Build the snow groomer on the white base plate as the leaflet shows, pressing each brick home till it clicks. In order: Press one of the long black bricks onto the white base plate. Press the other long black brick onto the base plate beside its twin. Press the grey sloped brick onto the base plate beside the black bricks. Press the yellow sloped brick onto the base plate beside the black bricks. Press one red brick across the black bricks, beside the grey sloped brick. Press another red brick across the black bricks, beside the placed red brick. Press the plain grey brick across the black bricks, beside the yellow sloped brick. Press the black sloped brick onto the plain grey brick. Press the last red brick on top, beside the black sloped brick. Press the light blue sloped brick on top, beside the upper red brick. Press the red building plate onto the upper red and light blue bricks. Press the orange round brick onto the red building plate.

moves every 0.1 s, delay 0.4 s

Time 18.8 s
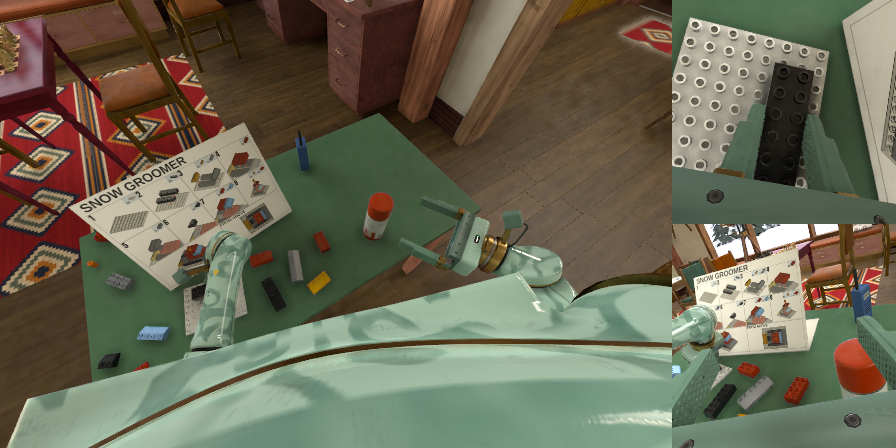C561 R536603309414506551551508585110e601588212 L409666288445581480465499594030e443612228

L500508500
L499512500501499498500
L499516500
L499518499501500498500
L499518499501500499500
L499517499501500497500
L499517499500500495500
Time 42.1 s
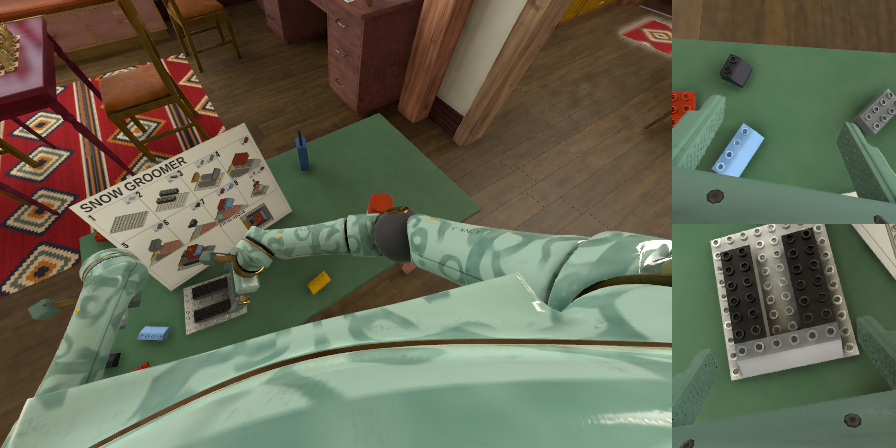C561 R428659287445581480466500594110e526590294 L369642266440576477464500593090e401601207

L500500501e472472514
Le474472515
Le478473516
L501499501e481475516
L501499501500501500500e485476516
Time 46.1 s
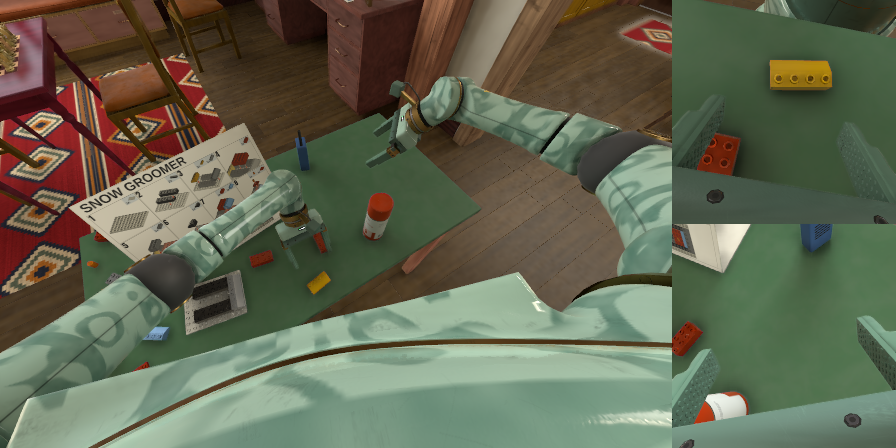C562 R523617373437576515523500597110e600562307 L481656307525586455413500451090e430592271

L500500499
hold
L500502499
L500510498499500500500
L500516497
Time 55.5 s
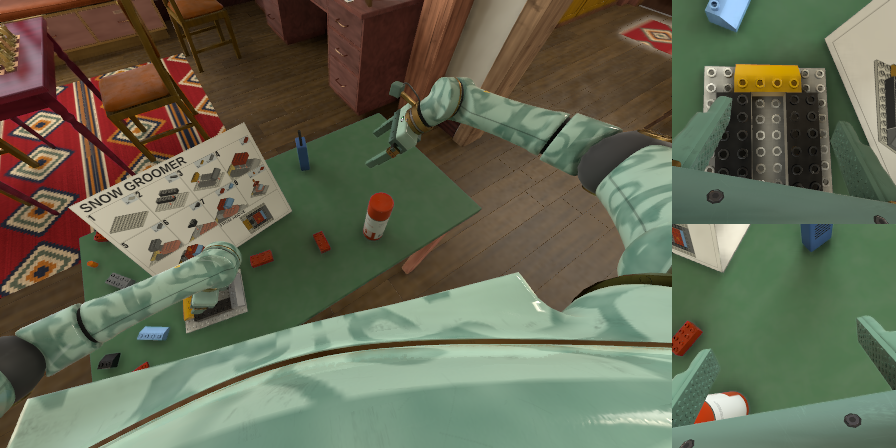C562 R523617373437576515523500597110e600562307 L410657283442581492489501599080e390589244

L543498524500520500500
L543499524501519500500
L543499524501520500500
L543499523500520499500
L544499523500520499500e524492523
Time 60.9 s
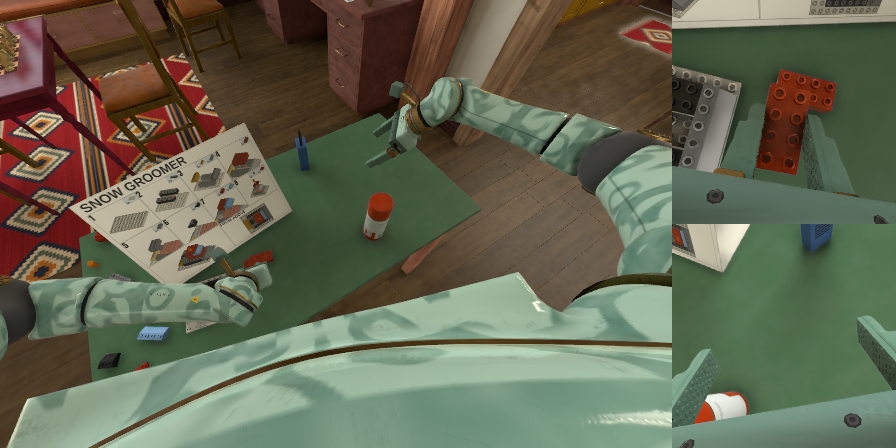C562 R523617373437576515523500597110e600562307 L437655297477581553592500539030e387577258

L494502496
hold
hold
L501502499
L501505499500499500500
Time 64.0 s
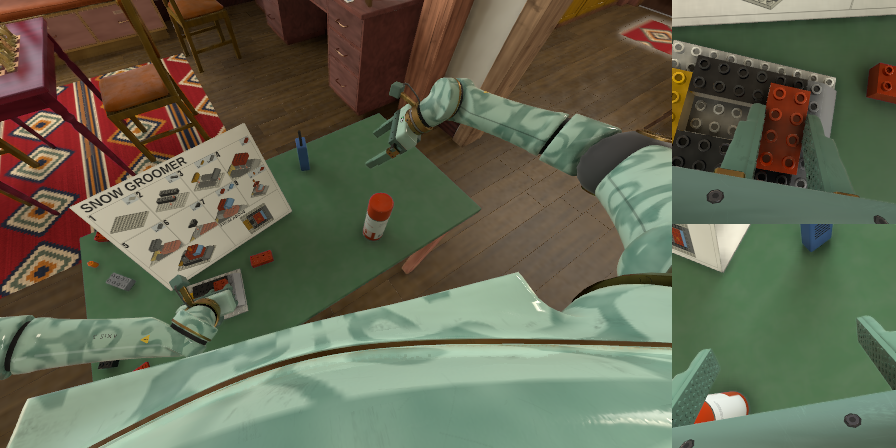C561 R523618373437576515523500597110e600562307 L419662286478582553593500537030e377572246

hold
hold
hold
L499511500
L499508499e502501505
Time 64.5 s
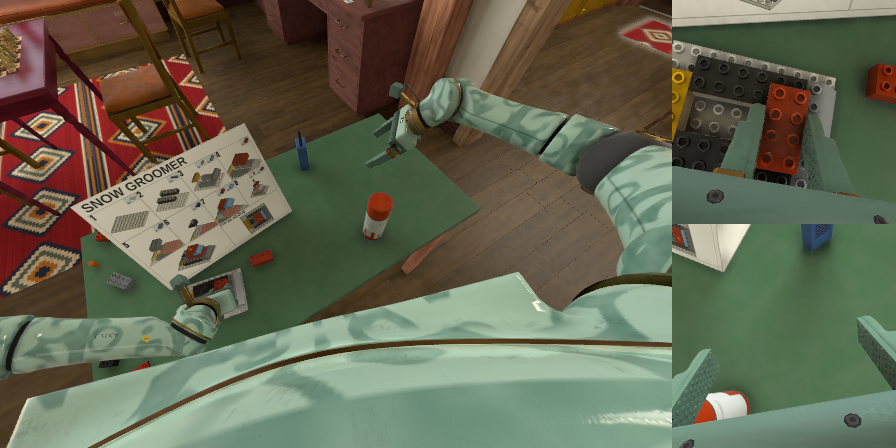C561 R523618373437576515523500597110e599563308 L419662286478581554593500537030e376572247

L499505499
L499502499499500499500
L499501499
hold
hold
hold
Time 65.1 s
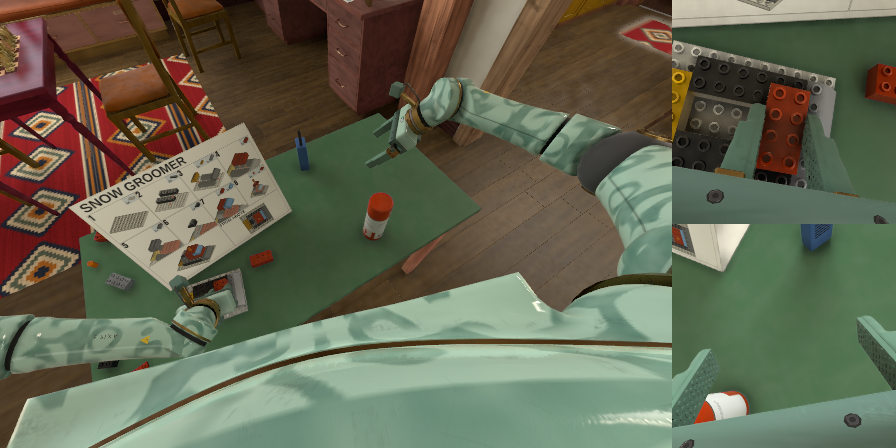C561 R523617373437576515523500597110e600562307 L419662286478581554593500537030e377572247

L500501499499499500540
L500501499499499500540
L500500500499500499540
L500500500500500499520
L500500500500500500500
hold
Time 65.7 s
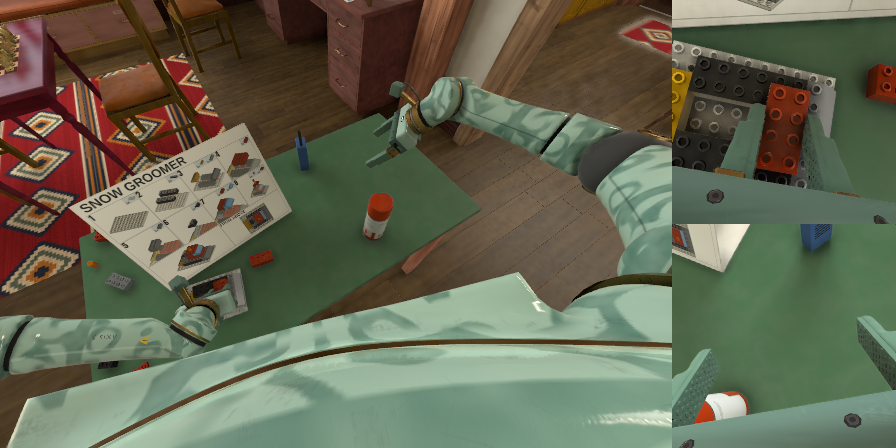C562 R523617373437576515523500597110e600562307 L419662285478581554593500538042e377572246

L501492500
L501480500
L506476508497500499500
L516482520493501497500
L525491531489501496500
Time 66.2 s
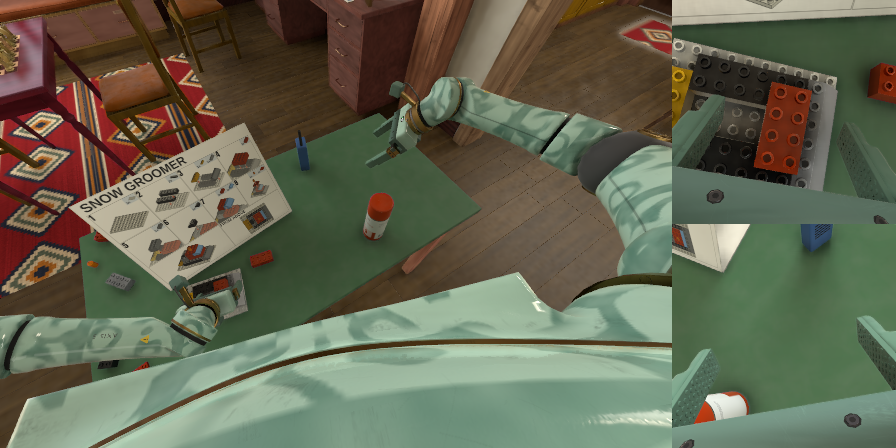C562 R523617373437576515523500597110e600562307 L419662285478582553593500538090e377572247

L529498536487501496500e521493543
L531503536487500495500e525493544
L530506535487500495500
L527510531488500495500
L522513525490501496500
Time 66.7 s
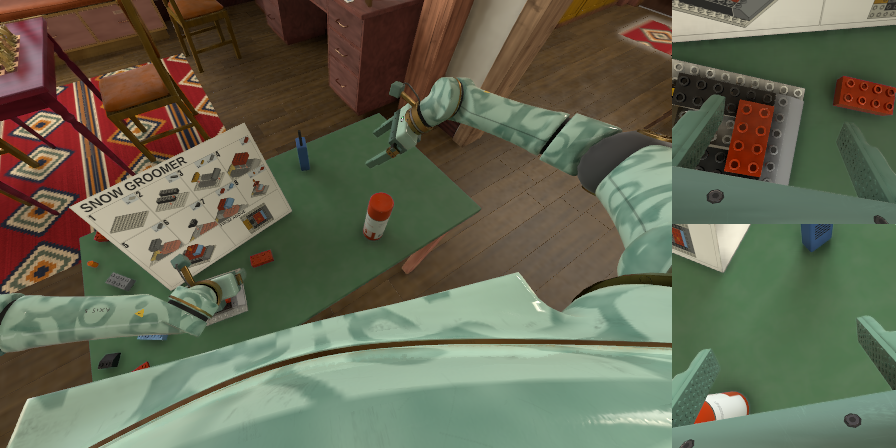C561 R523617373437576515523500597110e600562308 L425654293482587546593500537090e377567253

L515512515493501497500
L506506506
L501501501499500500500
hold
hold
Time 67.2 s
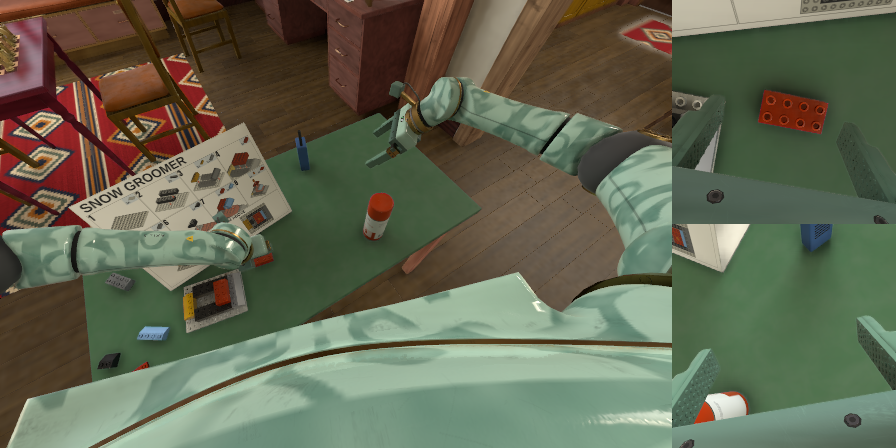C562 R523617373437576515523500597110e600562307 L439657309489595528593500537090e391565272

hold
hold
L499500499
L499500498
hold
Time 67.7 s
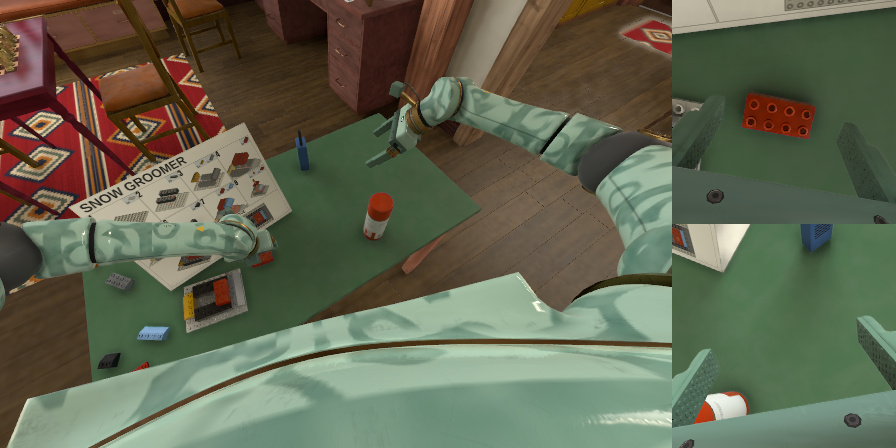C562 R523617373437576515523500597110e600562307 L441660312491597523593501536090e393566274

hold
hold
L500509499500499499500
L500517498500498499500
L500519498
L500516499500499500500
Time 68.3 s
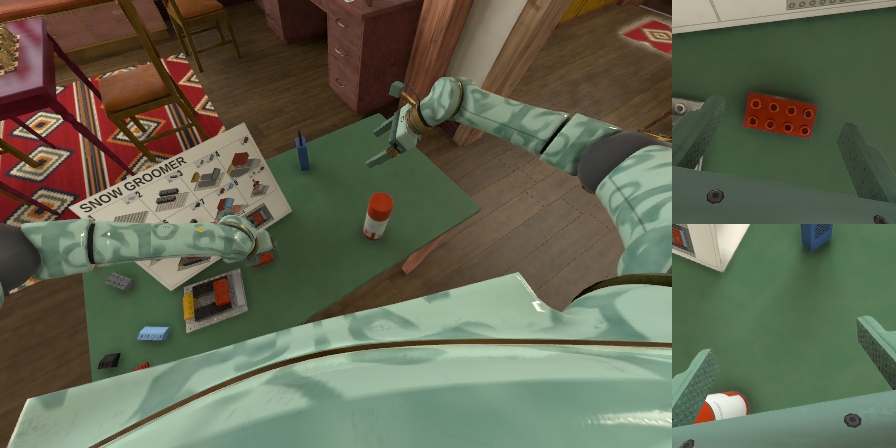C562 R523617373437576515523500597110e600562307 L441660312491597523593500536090e393566273

L500512499
L500508500
hold
hold
hold
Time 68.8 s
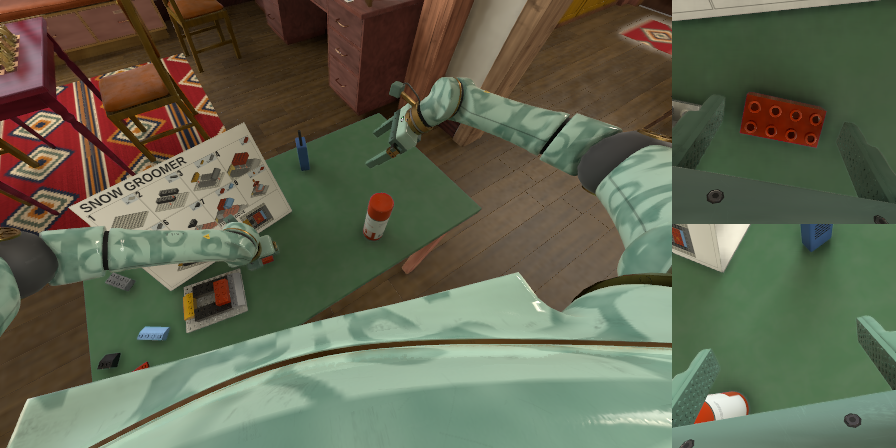C562 R523617373437576515523500597110e600562307 L441666311491597523593500538090e396570273

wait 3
L501499500
hold
hold
L500500500
L500500500500500500460
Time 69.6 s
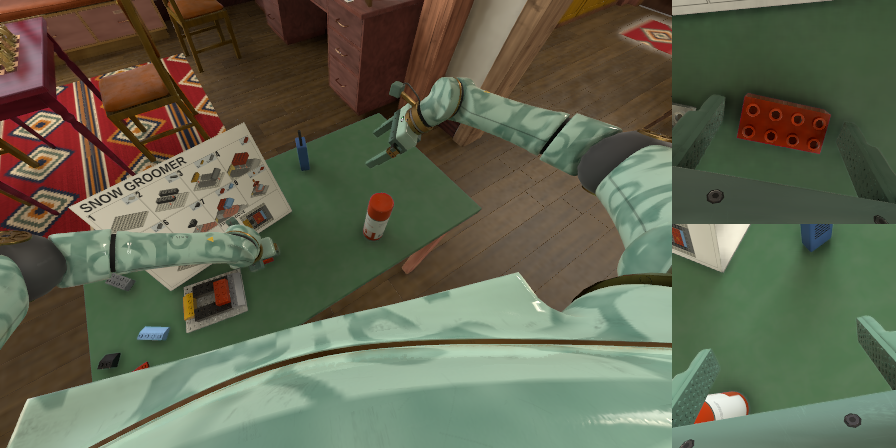C562 R523617373437576515523500597110e600562307 L441669311491597523592500538090e396571272

L500500499500500500460
L500500499500500500460
L500500500500500500490
L500497500500500500490
L500486500500500500490
L499473499
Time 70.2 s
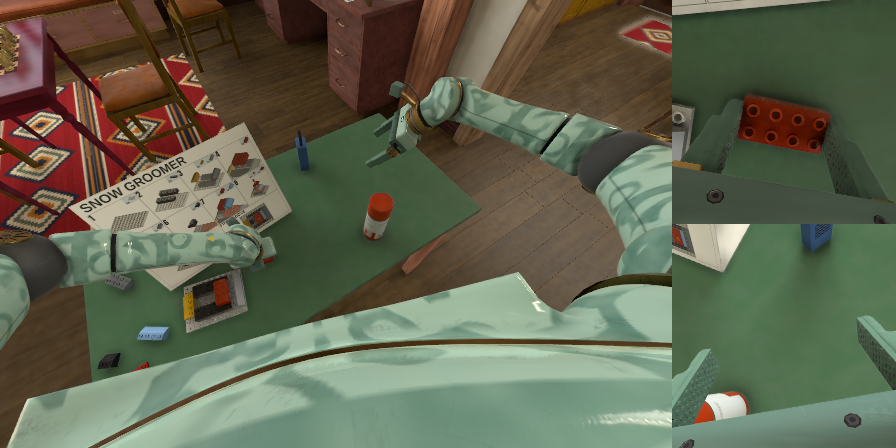C562 R523617373437576515523500597110e600562307 L441669311491597523592500538063e397571273

L499460499
L499453499
L500455500
L500463500
L500478500
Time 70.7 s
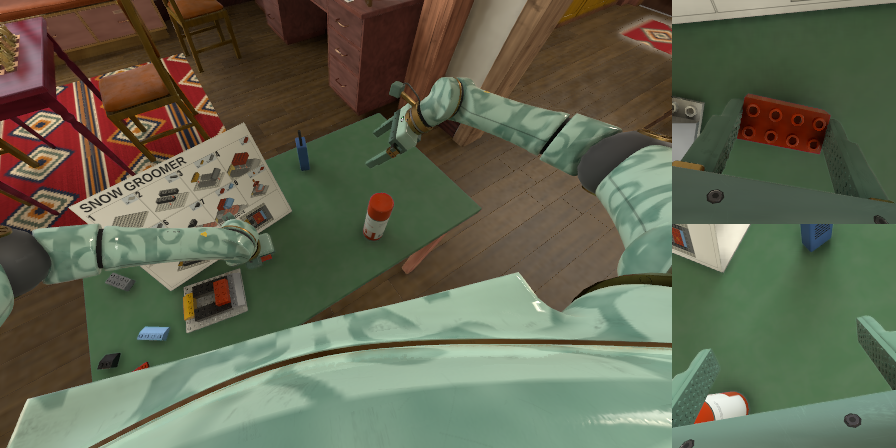C562 R523617373437576515523500597110e600562307 L441662311491597523592500538062e394568273

hold
hold
hold
hold
hold
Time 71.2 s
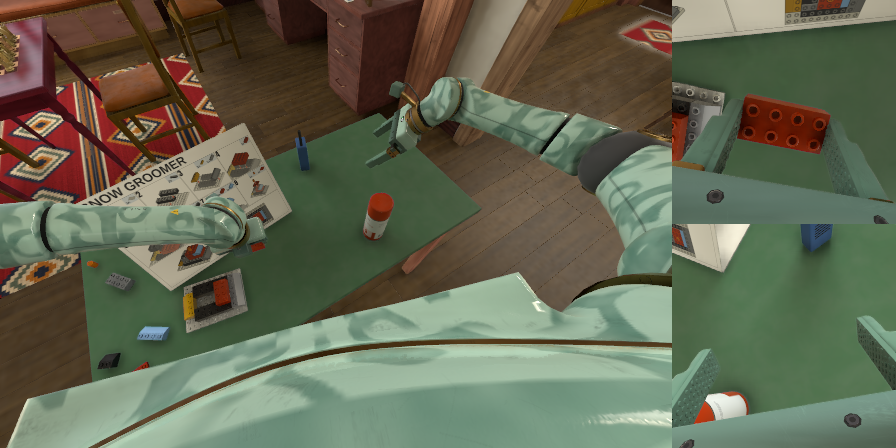C562 R523617373437576515523500597110e600562307 L441644311491597523592500538062e388557273

B498502499
B493505497
B488508495
B483512493
B479515490
L499499499 B474519488
B470522486
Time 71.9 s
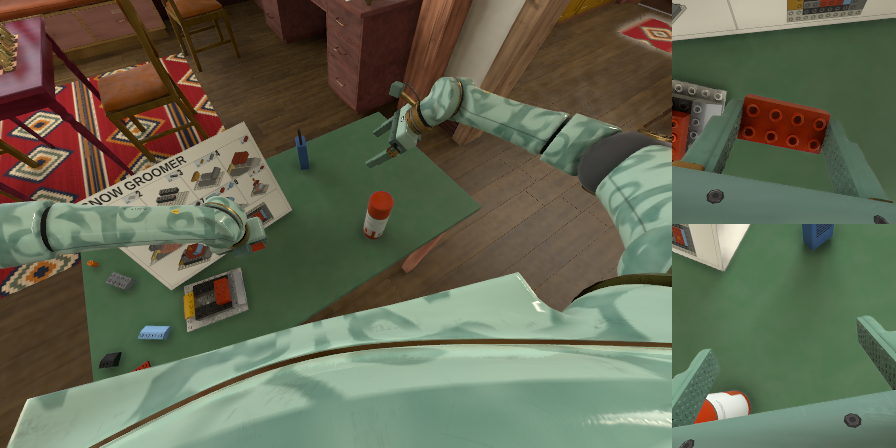C562 R523618373437576515523500597110e600562308 L441644311491597522592500538062e388557273

B466525485
B463527483
B460529481
B457532480
B454534479
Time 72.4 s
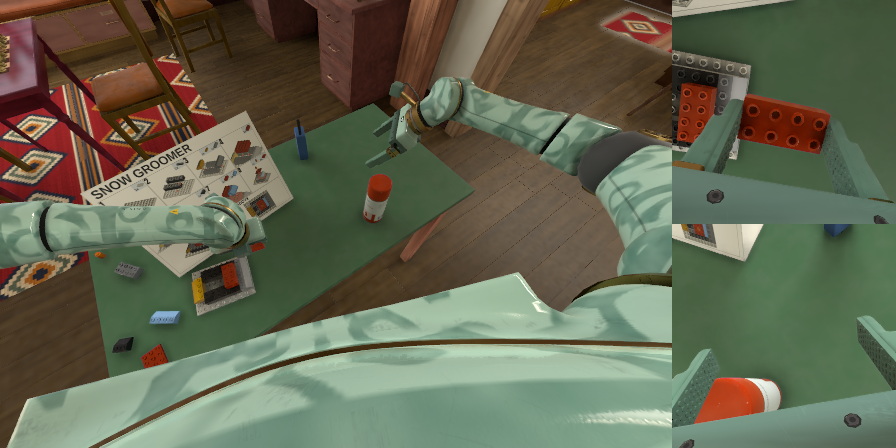C562 R523617373437576515523500597110e600562310 L441644311491597522592500538062e389557274

B452535478
B451536477
B450537476
B449538476
B449538477
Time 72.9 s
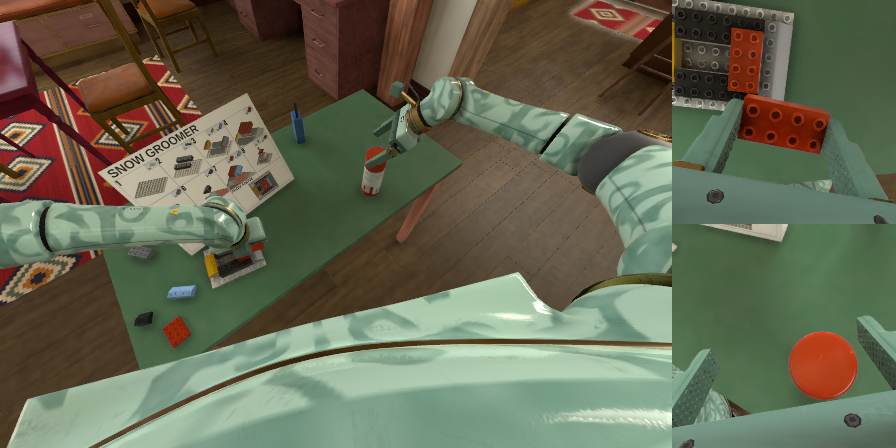C562 R523617373437576515523500597110e600562311 L441644311491597522592500538062e389557275

B450537477
B451536477
B452536478
B454534479
L500500500 B456533479
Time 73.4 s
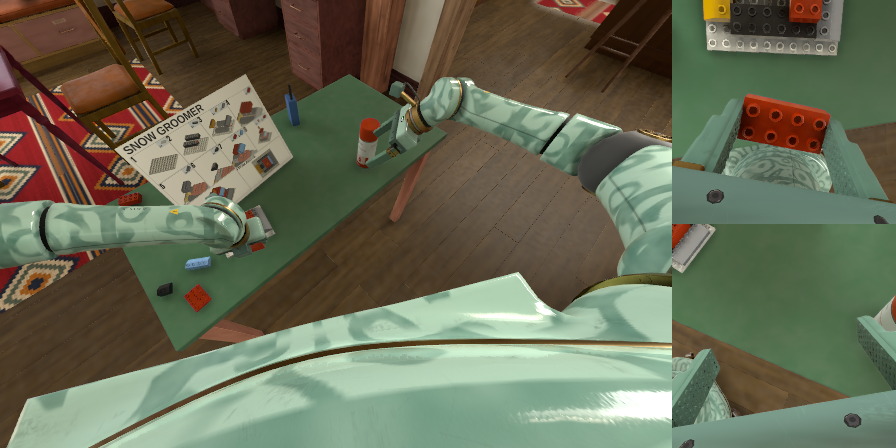C561 R523617373437576515523500597110e600562311 L441644311491597523592500538062e389557276

B459530481
B462528483
B465525484
B469522486
B474519488
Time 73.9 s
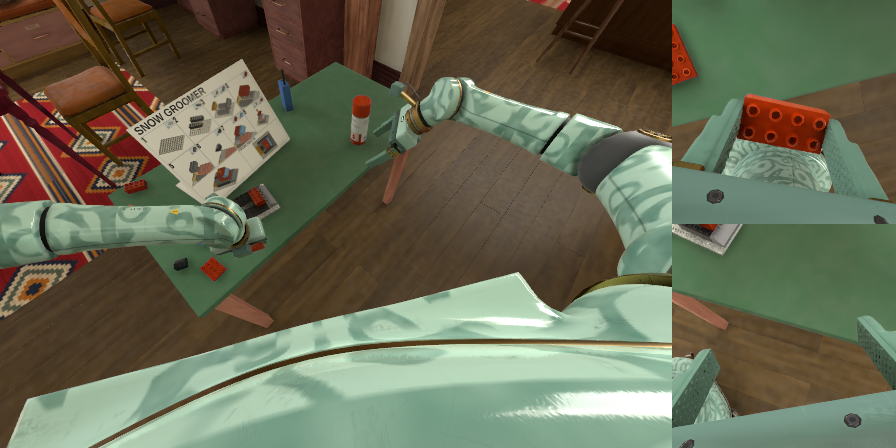C561 R523617373437576515523500597110e600562308 L441644311491597523592500538062e388557274

B478516490
B482513491
B487510494
B492506496
B496503498
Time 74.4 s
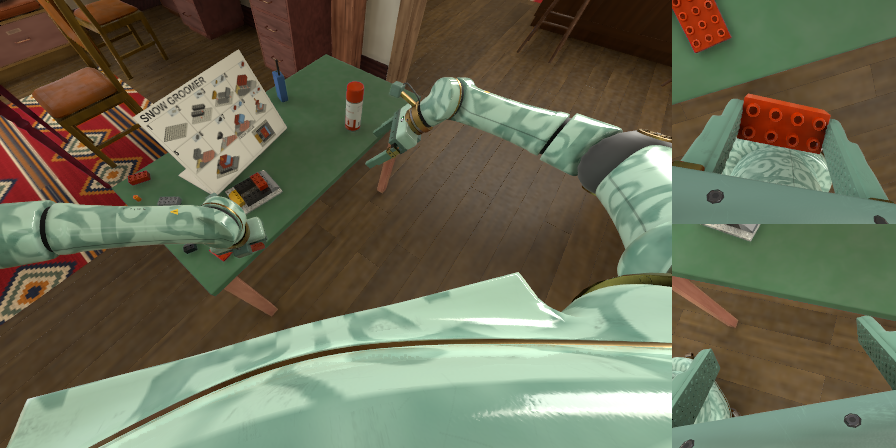C561 R523617373437576515523500597110e600562309 L441644311491597523592500538062e389557275

B499503497
B499506492
B497512485
B496517479
B495522474
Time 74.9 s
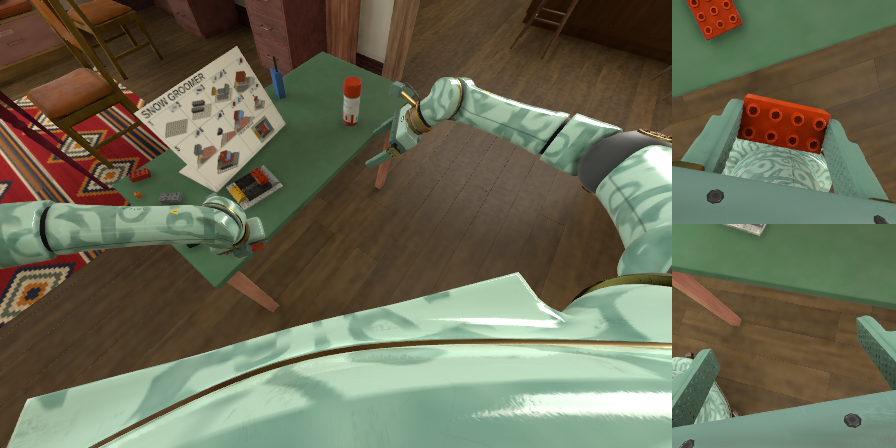C561 R523617373437576515523500597110e600562308 L441644311491597523592500538062e388557274

B495527468
B494532462
B493536457
B492540452
B492544447
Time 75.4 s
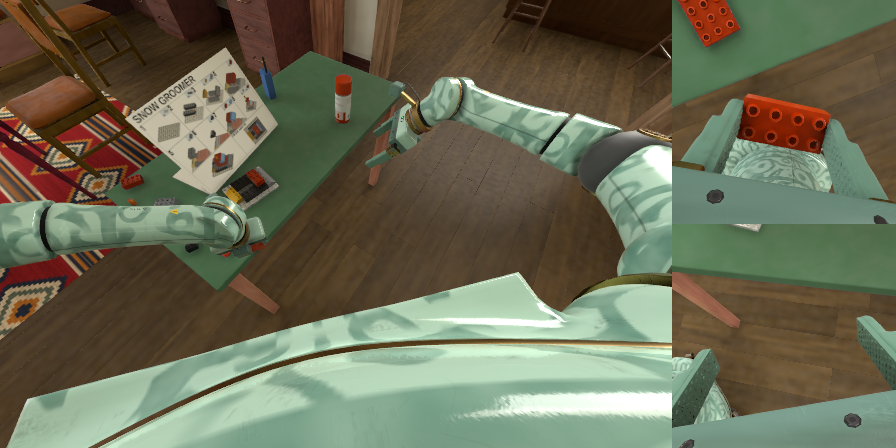C562 R523617373437576515523500597110e600562309 L441644311491597523592500538062e389557273

B492547444
B492550440
B491552438
B491555434
B491557432
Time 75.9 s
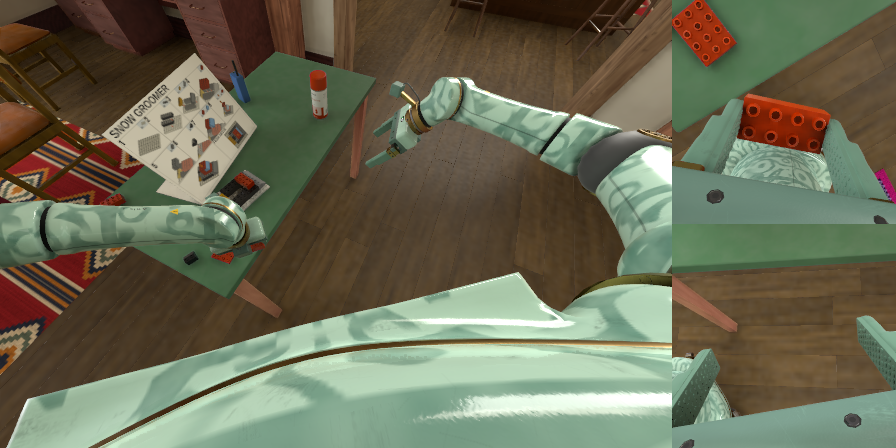C561 R523617373437576515523500597110e600562311 L441644311491597523592500538062e389557272

B490558430
B490559430
B490560429
B491560429
B491558430
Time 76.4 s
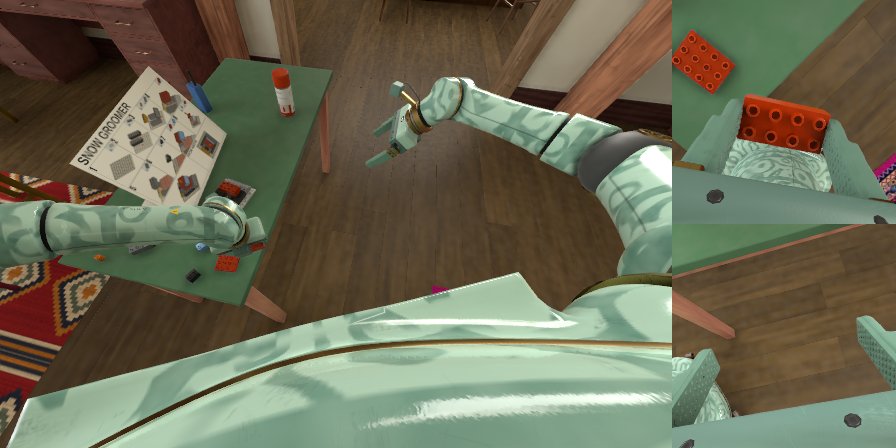C561 R523617373437576515523500597110e600562311 L441644311491597523592500538062e390557272

B490558431
B490556433
B491554435
B491553437
B491550440
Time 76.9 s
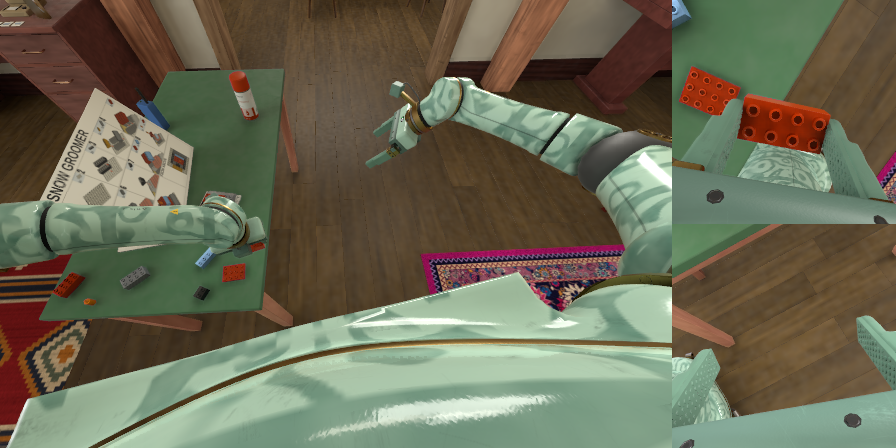C562 R523617373437576515523500597110e600562311 L441644311491597523592500538062e390557272

B492546445
B493543448
B493540453
B493536457
B494531463
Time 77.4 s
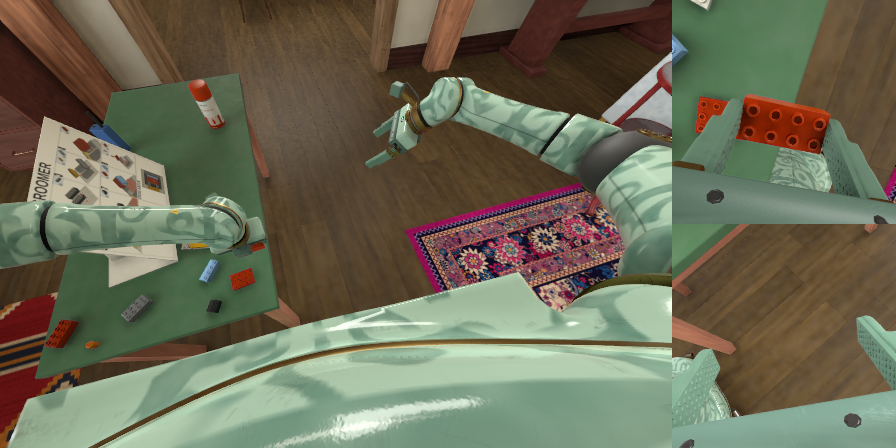C561 R523617373437576515523500597110e600562307 L441644311491597523592500538062e389557273

B495526468
B495521474
B496516480
B498512486
B499507492
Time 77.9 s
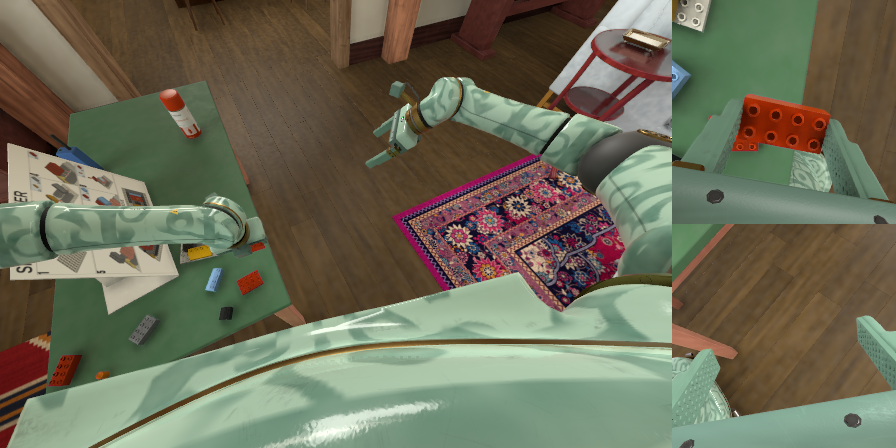C561 R523617373437576515523500597110e600562308 L441644311491597523592500538062e389557274

hold
hold
hold
hold
hold
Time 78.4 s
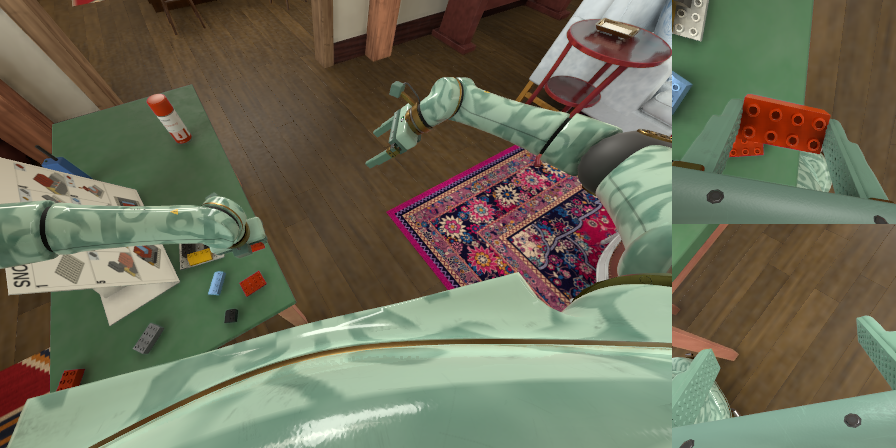C561 R523617373437576515523500597110e600562308 L441644311491597523592500538062e388557274

L487499504
L474499508500501500500
L462499511
L456499513500501500500
L453499515
